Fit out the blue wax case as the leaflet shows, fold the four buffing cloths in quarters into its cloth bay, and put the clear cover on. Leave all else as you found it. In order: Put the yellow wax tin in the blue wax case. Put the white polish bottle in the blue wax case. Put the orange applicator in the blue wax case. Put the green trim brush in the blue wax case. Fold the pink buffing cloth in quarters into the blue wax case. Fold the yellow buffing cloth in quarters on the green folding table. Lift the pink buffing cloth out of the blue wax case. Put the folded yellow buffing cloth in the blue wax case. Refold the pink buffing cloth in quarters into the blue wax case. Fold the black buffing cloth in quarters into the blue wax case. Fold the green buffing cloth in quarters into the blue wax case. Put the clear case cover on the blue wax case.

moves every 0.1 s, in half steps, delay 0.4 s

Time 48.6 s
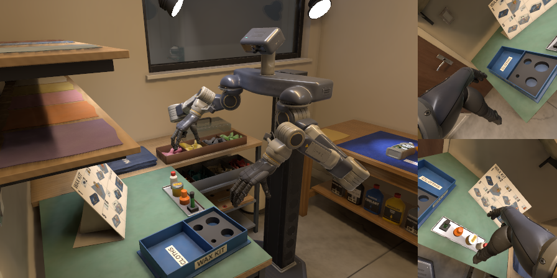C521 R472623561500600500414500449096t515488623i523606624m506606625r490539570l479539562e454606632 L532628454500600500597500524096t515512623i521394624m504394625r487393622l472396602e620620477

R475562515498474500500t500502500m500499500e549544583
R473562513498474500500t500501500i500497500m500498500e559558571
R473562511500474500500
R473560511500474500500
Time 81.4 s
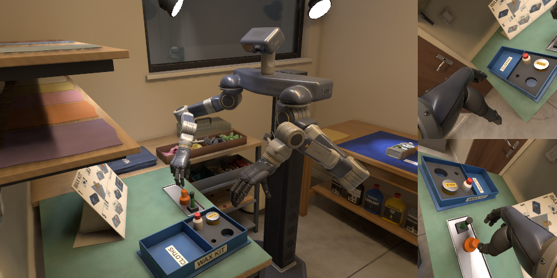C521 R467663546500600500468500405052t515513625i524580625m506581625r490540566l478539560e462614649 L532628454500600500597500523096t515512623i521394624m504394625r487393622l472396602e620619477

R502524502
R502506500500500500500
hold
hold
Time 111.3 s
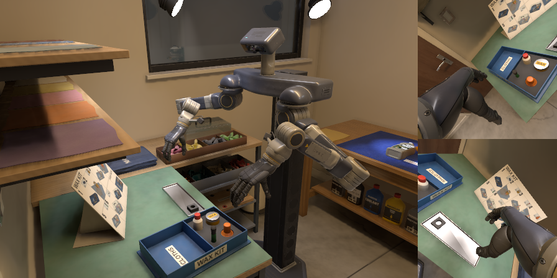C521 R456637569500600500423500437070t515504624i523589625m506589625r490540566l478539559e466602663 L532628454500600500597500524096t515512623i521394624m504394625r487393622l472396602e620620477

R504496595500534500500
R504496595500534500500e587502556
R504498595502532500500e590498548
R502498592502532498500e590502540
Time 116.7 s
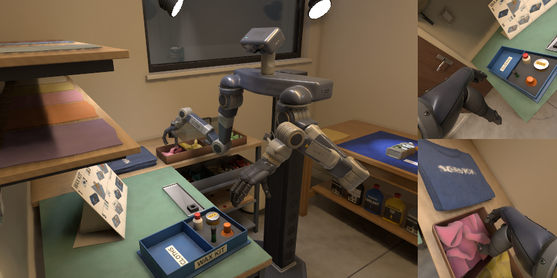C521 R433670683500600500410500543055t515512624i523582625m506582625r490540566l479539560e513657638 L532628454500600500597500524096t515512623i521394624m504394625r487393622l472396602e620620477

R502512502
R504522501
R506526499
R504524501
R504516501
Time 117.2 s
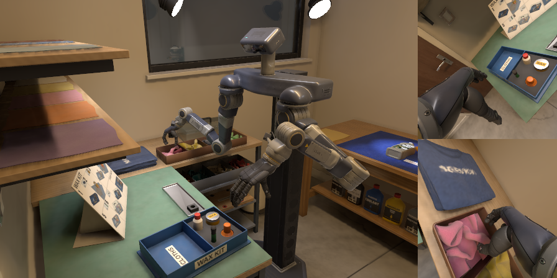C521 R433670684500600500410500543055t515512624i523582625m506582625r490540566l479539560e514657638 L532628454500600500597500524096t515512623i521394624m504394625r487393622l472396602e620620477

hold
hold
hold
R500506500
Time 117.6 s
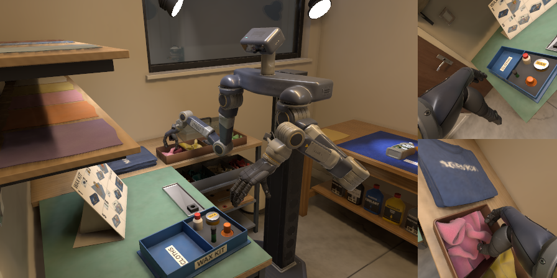C521 R434675683500600500410500543055t515512624i523582625m506582625r490540566l479539560e515658636 L532628454500600500597500524096t515512623i521394624m504394625r487393622l472396602e620620477

R500514500
hold
R502502502
hold
hold
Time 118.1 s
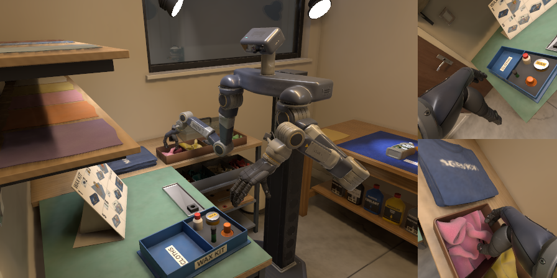C521 R434677683500600500410500543055t515512624i523582625m506582625r490540566l479539560e516658635 L532628454500600500597500524096t515512623i521394624m504394625r487393622l472396602e620620477

R502508502
R502514502
R502510500
hold
hold
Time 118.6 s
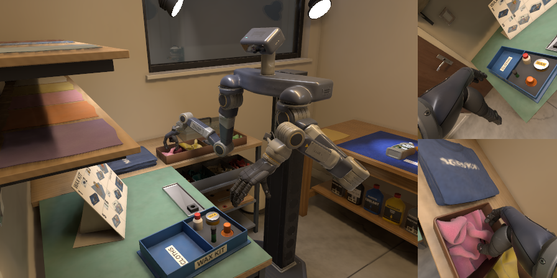C521 R434678683500600500410500543055t515512624i523582625m506582625r490540566l479539560e516658635 L532628454500600500597500524096t515512623i521394624m504394625r487393622l472396602e620620477

R502508500
R502514500
R502512500
hold
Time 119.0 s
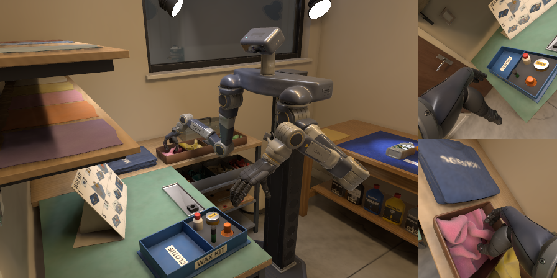C521 R434679683500600500410500543055t515512624i523582625m506582625r490540566l479539560e516658634 L532628454500600500597500524096t515512623i521394624m504394625r487393622l472396602e620620477

hold
R500498502
hold
hold
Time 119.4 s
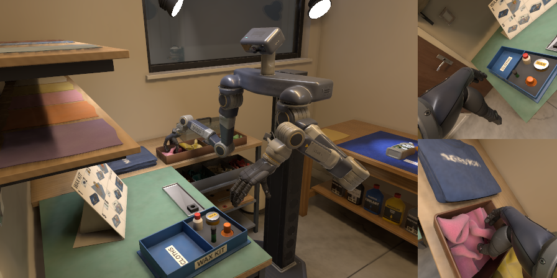C521 R434681683500600500410500543055t515512624i523582625m506582625r490540566l479539560e517658633 L532628454500600500597500524096t515512623i521394624m504394625r487393622l472396602e620620477

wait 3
Rt500504500i500497500m500497500
Rt500505500i500495500m500495500
Rt500505500
Rt500504500i500495500m500495500
Rt500504500i500495500m500495500
Rt500504500i500495500m500495500
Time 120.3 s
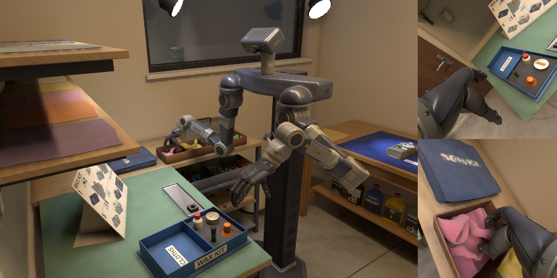C521 R433681683500600500410500543050t515515624i523579625m506580625r490540566l479539560e517658633 L532628454500600500597500524096t515512623i521394624m504394625r487393622l472396602e620620477

Rt500504500i500495500m500495500
Rt500504500i500495500m500495500
Rt500504500i500495500m500495500
Rt500504500i500495500m500495500
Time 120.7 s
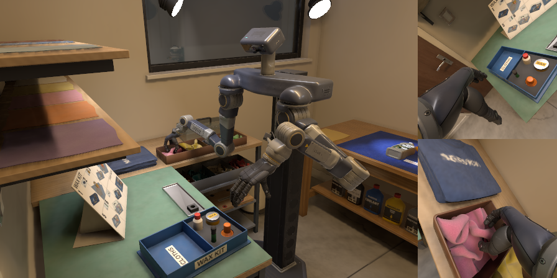C521 R433681683500600500410500543040t515519624i523574625m506574625r490540566l479539560e517658633 L532628454500600500597500524096t515512623i521394624m504394625r487393622l472396602e620620477

Rt500504500i500495500m500495500
Rt500504500i500495500m500495500
Rt499505500i500495500m500495500
Rt499505500i500495500m500495500
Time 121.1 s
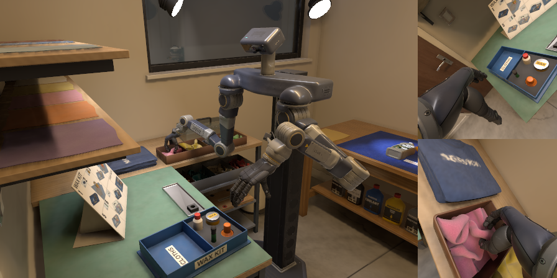C521 R433681683500600500410500543030t515524624i523568625m506568625r490540566l479539560e517658633 L532628454500600500597500524096t515512623i521394624m504394625r487393622l472396602e620620477

Rt500505500i500495500m500495500
Rt500505500i500495500m500495500
Rt500505500i500494500m500495500
Rt500505500i500494500m500495500
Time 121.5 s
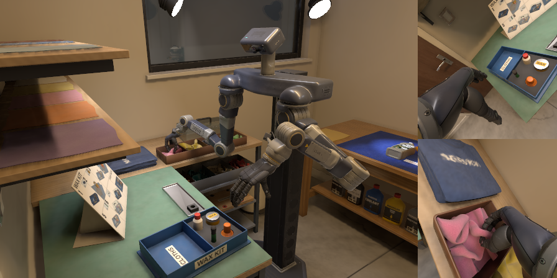C521 R433681683500600500410500543017t515529625i523561626m506561625r490540566l479539560e517658633 L532628454500600500597500524096t515512623i521394624m504394625r487393622l472396602e620620477

Rt500505500i500494500m500495500
Rt500505500i500494499m500495500
Rt500506499i500493498m500494499
Rt500508499m500494499
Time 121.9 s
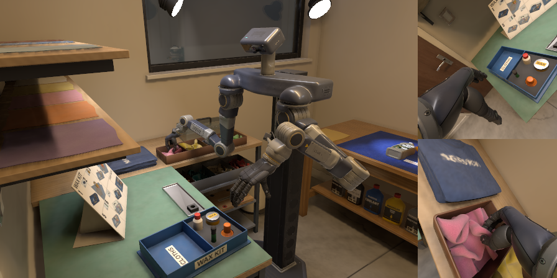C521 R433681683500600500410500543005t515535625i524555626m506555626r490540566l479539560e517658633 L532628454500600500597500524096t515512623i521394624m504394625r487393622l472396602e620620477

Rt500507498i499497499m500497498
Rt501513496i498495498m500495497r500500499l500500499
Rt501518494i497492497m499492496r500500497l501500497
Rt502519494i497491497m499492496
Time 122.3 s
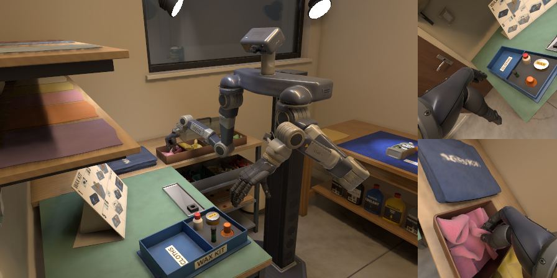C521 R433681683500600500410500543001t515535626i525551626m506552626r490540566l479539560e517658633 L532628454500600500597500524096t515512623i521394624m504394625r487393622l472396602e620620477

Rr500500497l501501497
Rr500500497l501500497
Rm500492496l500500498
Rr500500497l500500498
Rr500500497l500500498
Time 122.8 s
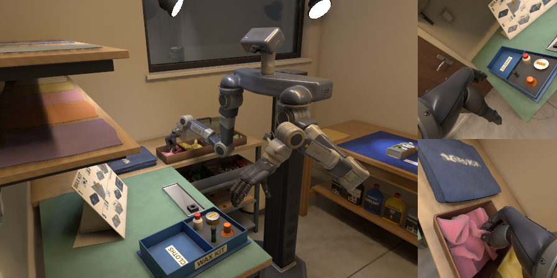C521 R433681683500600500410500543000t515536626i525551626m506551626r490540563l479539557e517658633 L532628454500600500597500524096t515512623i521394624m504394625r487393622l472396602e620620477

Rl500501498
Rr500501498l500501498
hold
Rr499501499l500501499
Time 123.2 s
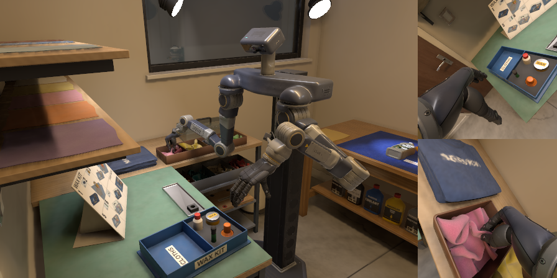C521 R433681683500600500410500543000t515536626i524550626m507551626r491540559l479539554e517658633 L532628454500600500597500524096t515512623i521394624m504394625r487393622l472396602e620620477

Rr499501499
Rl500501499
Rr500501499
Rt502521493i497491497m498491496r500502499
R502492500t503530487i495486494m498487492r500501500l500500501
R502482500t504537482i494483492m498483490
R502476502t505537482i495482492
R502476502t506537482r500501499l500500499
R502476500
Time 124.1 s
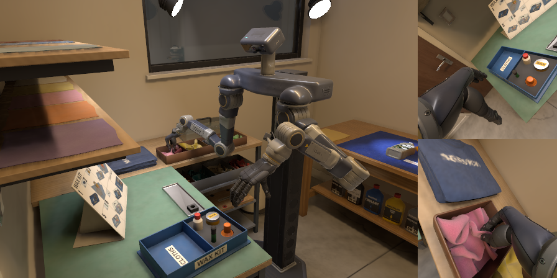C521 R434681683500600500410500543000t515536626i524550626m506551626r490542556l478542551e517658634 L532628454500600500597500524096t515512623i521394624m504394625r487393622l472396602e620620477

R502478500
R502484502
hold
hold
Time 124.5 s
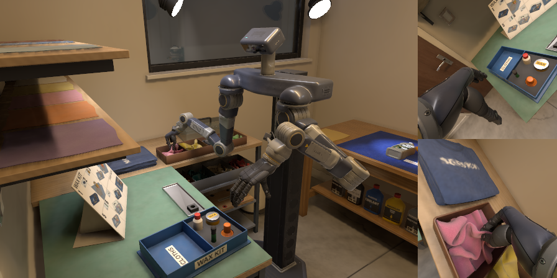C521 R434676683500600500410500543000t514537625i523550625m506551626r490543556l478542551e515658635 L532628454500600500597500524096t515512623i521394624m504394625r487393622l472396602e620620477

R500500500
hold
R502488500
R502474502
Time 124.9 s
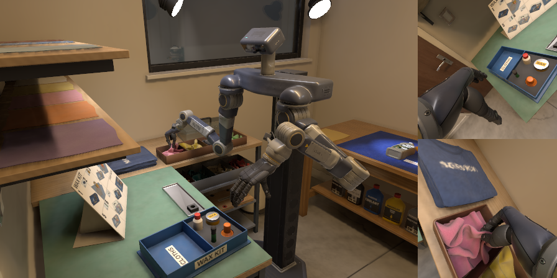C521 R434674683500600500410500543000t514537625i523550625m506551626r490543556l478542551e515657636 L532628454500600500597500524096t515512623i521394624m504394625r487393622l472396602e620620477

R502458502
R502444500
R502438500e481488533
R500438502
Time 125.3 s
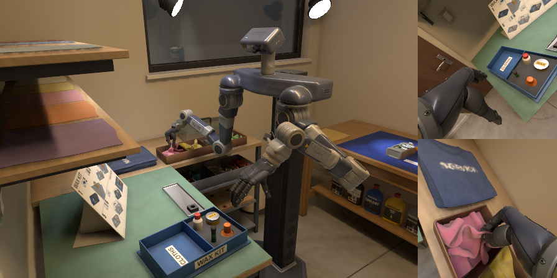C521 R434671683500600500410500543000t514537625i523550625m506551626r490543556l478542551e514657637 L532628454500600500597500524096t515512623i521394624m504394625r487393622l472396602e620620477

R502438502
R502436500
R500436498
R499438496
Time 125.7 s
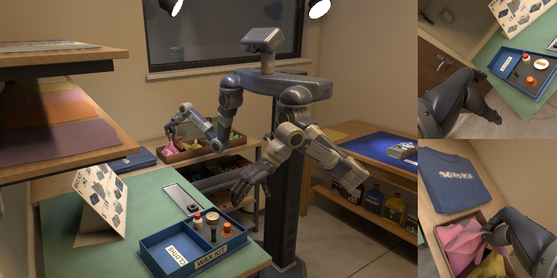C521 R433657683500600500410500543000t514537625i523550625m506551626r490543556l478542551e510655643 L532628454500600500597500524096t515512623i521394624m504394625r487393622l472396602e620620477

R499440494
R498438491
R496438487
R494440487e469468531
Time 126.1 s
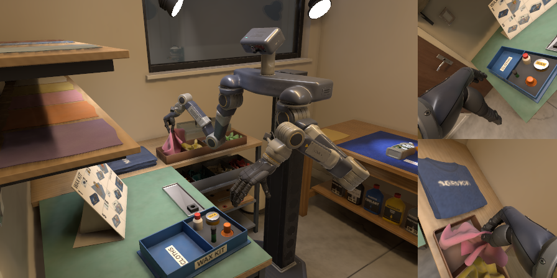C521 R433645683500600500410500543000t514537625i523550625m506551626r490543556l478542551e503650650 L532628454500600500597500524096t515512623i521394624m504394625r487393622l472396602e620620477

R495442485
R495442485
R496452487
R500466492
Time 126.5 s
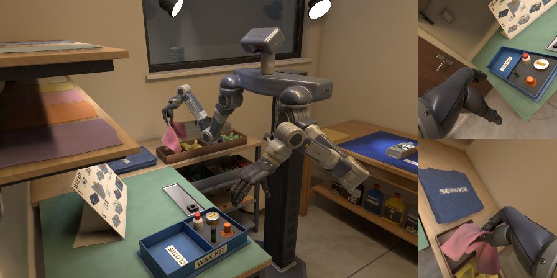C521 R432632680500600500410500543000t514537625i523550625m506551626r490543556l478542551e496644656 L532628454500600500597500524096t515512623i521394624m504394625r487393622l472396602e620620477

R501480496
hold
hold
hold
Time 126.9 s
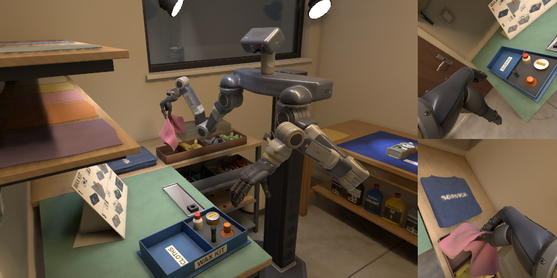C521 R431621677500600500410500543000t514537625i523550625m506551626r490543556l478542551e490638660 L532628454500600500597500524096t515512623i521394624m504394625r487393622l472396602e620620477

hold
hold
hold
hold
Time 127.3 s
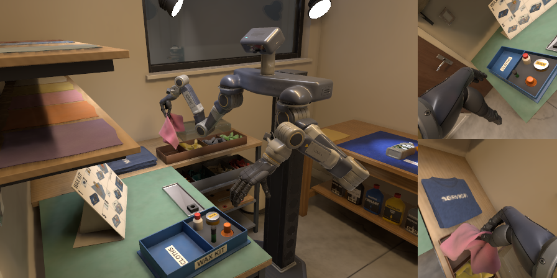C521 R431621677500600500410500543000t514537625i523550625m506551626r490543556l478542551e489637660 L532628454500600500597500524096t515512623i521394624m504394625r487393622l472396602e620620477

hold
hold
hold
hold
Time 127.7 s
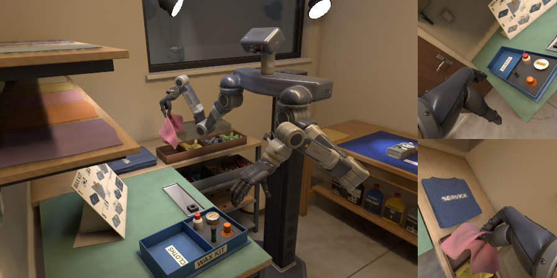C521 R431621677500600500410500543000t514537625i523550625m506551626r490543556l478542551e489637660 L532628454500600500597500524096t515512623i521394624m504394625r487393622l472396602e620620477

hold
hold
hold
hold
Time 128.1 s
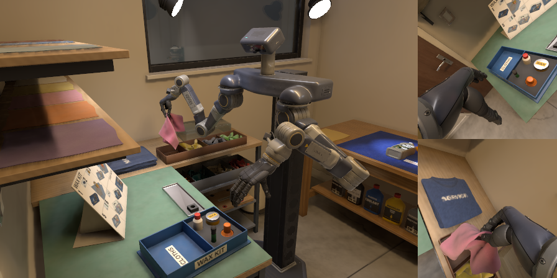C521 R431621677500600500410500543000t514537625i523550625m506551626r490543556l478542551e489637660 L532628454500600500597500524096t515512623i521394624m504394625r487393622l472396602e620620477

hold
hold
hold
hold
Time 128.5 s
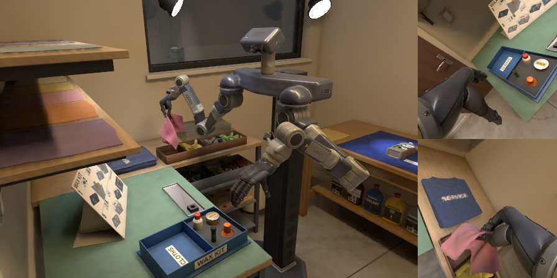C521 R431621677500600500410500543000t514537625i523550625m506551626r490543556l478542551e489637660 L532628454500600500597500524096t515512623i521394624m504394625r487393622l472396602e620620477

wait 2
R499500484500496500500
R499502463500492500500e501506494
R497504440500488500500e509504504
R498506428500484500500e513502507
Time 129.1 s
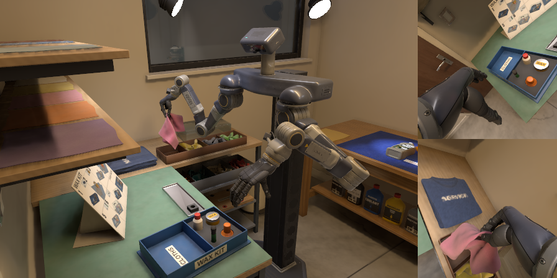C521 R431621677500600500410500543000t514537625i523550625m506551626r490543556l478542551e489637660 L532628454500600500597500524096t515512623i521394624m504394625r487393622l472396602e620620477

R499506422498482500500e507502504
R497506422498480502500e500502500
R495506424500480502500e495502495
R497504424500482500500e489500492
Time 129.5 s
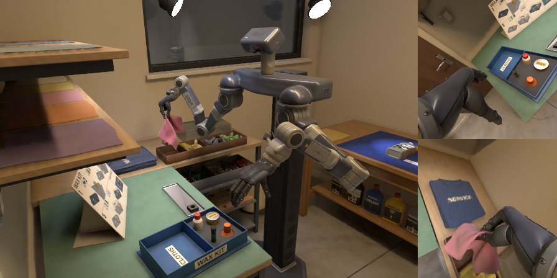C521 R430622665500600501406500535000t514537625i523549625m506551626r490543556l478542551e491638660 L532628454500600500597500524096t515512623i521394624m504394625r487393622l472396602e620619477

R497504422498482500500e486498487
R497506420498482500500
R497506422500482500500
R497504422500482500500
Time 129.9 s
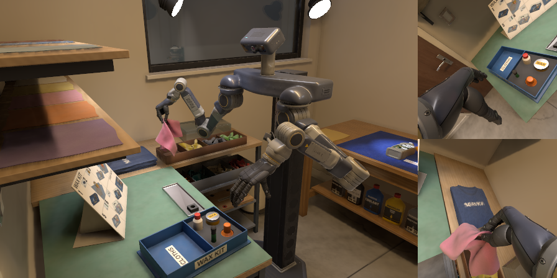C521 R429623650500600501403500522000t514537625i523549625m506550626r490543556l478542551e490638660 L532628454500600500597500524096t515512623i521394624m504394625r487393622l472396602e620620477

R497506424498482500500
R497506424498482500500
R499508422500482500500
R501508423500482500500e482498478
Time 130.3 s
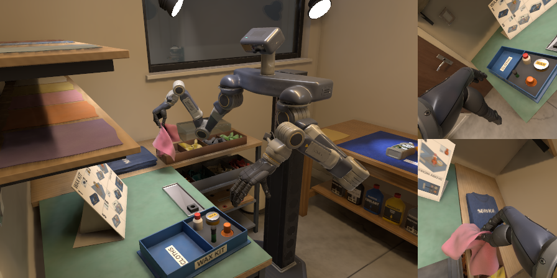C521 R428625633500600501400500509000t514537625i523549625m506550626r490543556l478542551e486638655 L532628454500600500597500524096t515512623i521394624m504394625r487393622l472396602e620620477

R503510423498482500500e484500478
R503512423498482502500e485502475
R505514424500484502500e485502473
R506514426500484500500
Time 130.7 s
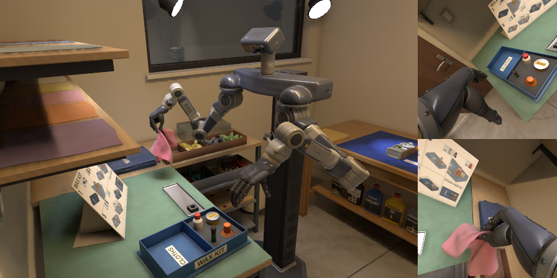C521 R427626615500600501400500496000t514537625i523549625m506550625r490543556l478542551e481638649 L532628454500600500597500524096t515512623i521394624m504394625r487393622l472396602e620620477

R505512424500484500500
R505514422498484500500
R505512424498482500500
R506514426500482500500
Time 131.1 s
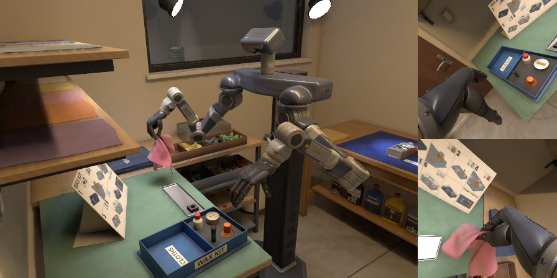C521 R428629598500600501402500483000t514537625i523549625m506550625r490543556l478542551e478639643 L532628454500600500597500524096t515512623i521394624m504394625r487393622l472396602e620620477

R506512426500484502500
R505512425498484502500
R505514424498484500500e483490470
R505514422500484500500
